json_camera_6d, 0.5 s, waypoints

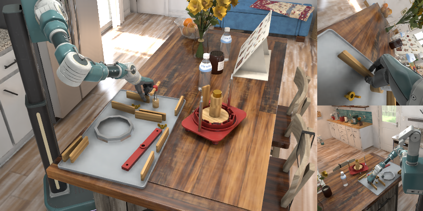R -62 -40 1618, 24 86 45, 45 -51 74, 1, tips 15 34 125, 17 56 126, 6 44 73, -10 41 65, -21 39 59. Base. Camera 904, -2 -83 -56
{"arm": {"position": [-0.062, -0.040, 1.618], "rotation": [-0.861, -0.020, 0.509, 0.447, -0.508, 0.736], "gripper": 0.001, "thumb": [0.015, 0.034, 0.125], "index": [0.017, 0.056, 0.126], "middle": [0.006, 0.044, 0.073], "ring": [-0.010, 0.041, 0.065], "little": [-0.021, 0.039, 0.059]}, "base": [0.000, 0.000, 0.000]}

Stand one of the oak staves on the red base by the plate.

{"arm": {"position": [-0.062, -0.083, 1.588], "rotation": [-0.879, -0.100, 0.466, 0.447, -0.508, 0.736], "gripper": 0.000, "thumb": [0.015, 0.037, 0.124], "index": [0.017, 0.052, 0.124], "middle": [0.007, 0.044, 0.071], "ring": [-0.010, 0.041, 0.064], "little": [-0.021, 0.039, 0.057]}, "base": [0.000, 0.000, 0.000]}
